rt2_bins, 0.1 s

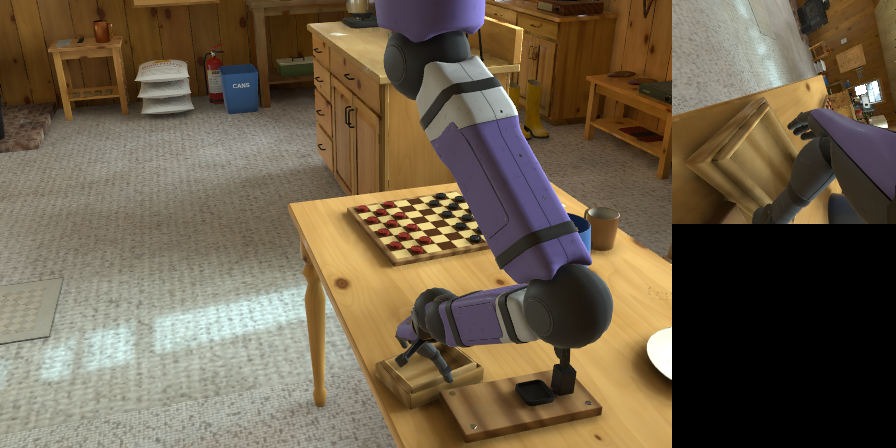R 112 -85 42, 3 -40 -92, 100 9 -1, 93, tips 14 -18 117, 21 111 115, 4 113 118, -13 112 116, -28 106 96. Base. Camera -797 491 835, 83 -36 -43, -41 -91 -3

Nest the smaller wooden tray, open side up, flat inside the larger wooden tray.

0 128 128 131 128 128 128 0 127 125 127 128 131 126 128 130 126 128 131 126 128 129 127 128 128 128
